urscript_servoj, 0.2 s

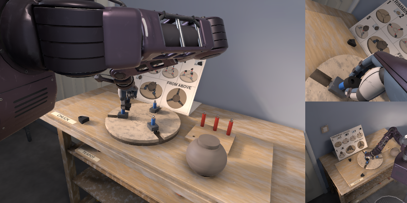R joints 92 43 -117 128 34 -68 98, 450 -93 931, 1 2 -100, 100 9 1, 21, tips 12 20 105, 20 50 106, 5 56 105, -8 36 47, -18 35 43. Torso joints 703. Base. Camera -180 -327 1239, 90 18 -40, 21 -98 5
servoj([1.6023, 0.7537, -2.0451, 2.2293, 0.5898, -1.1859, 1.7107])
rq_move(189)
set_thumb([0.012, 0.020, 0.105])
set_index([0.020, 0.050, 0.106])
set_middle([0.005, 0.056, 0.105])
set_ring([-0.008, 0.036, 0.047])
set_little([-0.018, 0.035, 0.043])
set_torso([0.703])
set_base([0.000, 0.000, 0.0000])

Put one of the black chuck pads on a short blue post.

servoj([1.5998, 0.7523, -2.0464, 2.2278, 0.5883, -1.1863, 1.7113])
rq_move(236)
set_thumb([0.013, 0.030, 0.103])
set_index([0.020, 0.045, 0.104])
set_middle([0.005, 0.052, 0.104])
